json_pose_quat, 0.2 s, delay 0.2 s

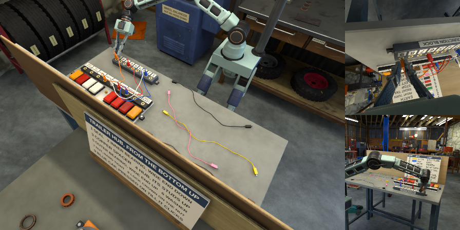R 489 -554 67, 76 17 -63, -22 97 0, 12. Base. Camera 1154 274 836, -50 -31 -81, -56 83 3
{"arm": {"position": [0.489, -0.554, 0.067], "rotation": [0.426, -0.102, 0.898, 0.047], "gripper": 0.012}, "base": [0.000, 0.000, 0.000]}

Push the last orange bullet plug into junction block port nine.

{"arm": {"position": [0.486, -0.552, 0.047], "rotation": [0.409, -0.102, 0.905, 0.053], "gripper": 0.000}}
